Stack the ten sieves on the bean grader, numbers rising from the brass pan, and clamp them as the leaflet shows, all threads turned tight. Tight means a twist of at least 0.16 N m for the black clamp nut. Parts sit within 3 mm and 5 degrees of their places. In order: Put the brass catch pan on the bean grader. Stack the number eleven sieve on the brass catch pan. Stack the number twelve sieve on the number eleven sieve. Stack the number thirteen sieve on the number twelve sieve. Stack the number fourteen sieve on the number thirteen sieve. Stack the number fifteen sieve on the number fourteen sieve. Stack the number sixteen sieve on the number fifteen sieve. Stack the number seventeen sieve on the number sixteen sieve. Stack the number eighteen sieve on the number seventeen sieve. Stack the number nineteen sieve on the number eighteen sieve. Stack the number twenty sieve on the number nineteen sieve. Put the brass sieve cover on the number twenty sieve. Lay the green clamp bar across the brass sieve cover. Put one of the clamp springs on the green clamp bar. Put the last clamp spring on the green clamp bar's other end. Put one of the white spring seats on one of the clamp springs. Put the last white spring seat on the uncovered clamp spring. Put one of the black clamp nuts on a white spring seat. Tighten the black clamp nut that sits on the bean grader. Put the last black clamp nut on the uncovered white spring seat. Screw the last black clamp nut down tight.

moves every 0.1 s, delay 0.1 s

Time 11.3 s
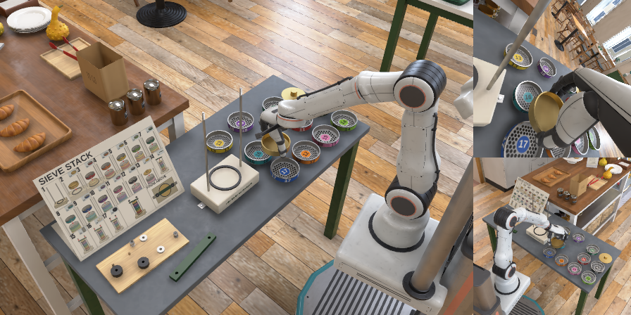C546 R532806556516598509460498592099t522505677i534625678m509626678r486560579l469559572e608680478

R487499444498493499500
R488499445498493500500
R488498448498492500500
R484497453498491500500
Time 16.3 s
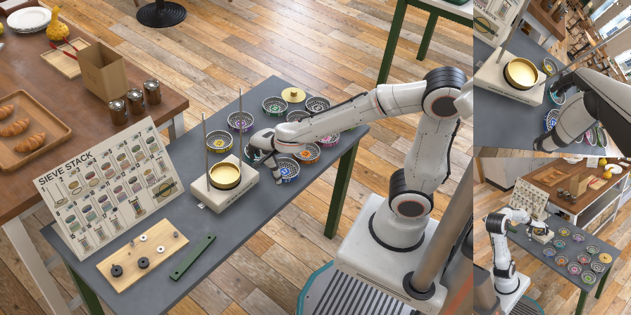C546 R524799523514599509448500586120t521495676i534637678m509637678r486558594l469555584e620678468

R521504551501509499500
R518504553502509499500
R518505555502509499500
R518506553502508500500
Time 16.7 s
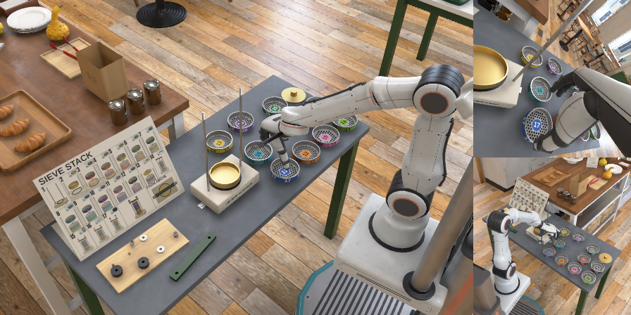C546 R533802545516599506460501592120t521495676i534637678m509637678r486558594l469555584e616679472

R520506553502508500500
R521507552502508500500
R522507552502508500500
R523507552502507500500
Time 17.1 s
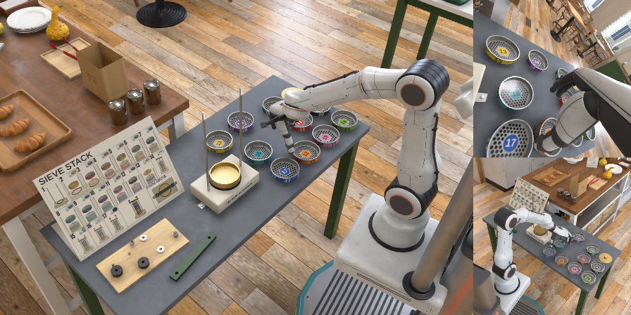C546 R541805567517599503472501596120t521495676i534637678m509637678r486558594l469555584e609680480

R523506552502507500500
R523504552502507500500
R523502551502507499500
R523502550502507499500
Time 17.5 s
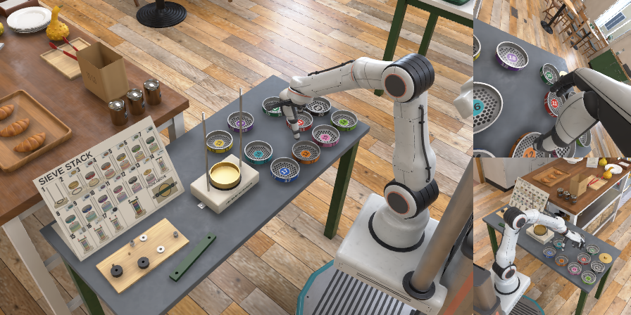C546 R550808590517599501482502598120t521495676i534637678m509637678r486558594l469555584e604683491

R519505544502506500500
R516507537502504500500
R510510523502502500500
R505511512
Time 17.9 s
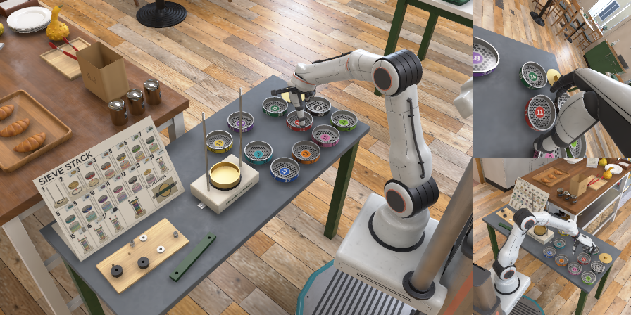C546 R558810609517599500490502600120t521495676i534637678m509637678r486558594l469555584e602688503

R502507504
R501502501502501499500
hold
R499499499501500500500
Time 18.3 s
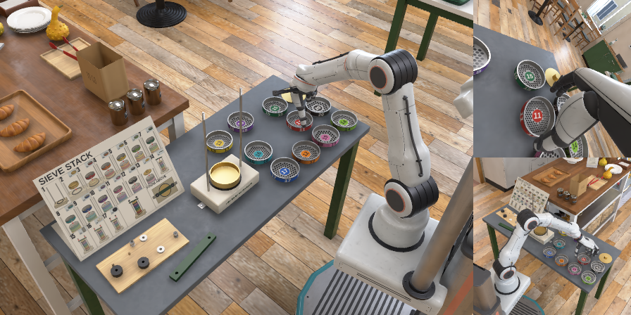C546 R560814612517598501492500600120t521495676i534637678m509637678r486558594l469555584e601690506

hold
hold
R501499499
hold
R501502499
